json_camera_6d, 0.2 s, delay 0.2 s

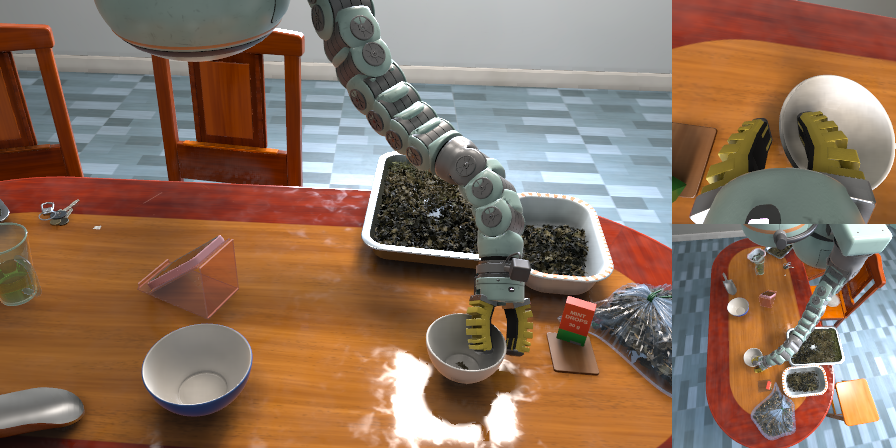R 238 178 938, -6 98 -18, -97 -10 -22, 31. Camera 736, 0 -81 -58
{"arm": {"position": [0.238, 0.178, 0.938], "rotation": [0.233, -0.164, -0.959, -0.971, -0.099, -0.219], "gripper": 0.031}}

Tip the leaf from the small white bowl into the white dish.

{"arm": {"position": [0.238, 0.178, 0.938], "rotation": [0.233, -0.164, -0.959, -0.971, -0.099, -0.219], "gripper": 0.000}}
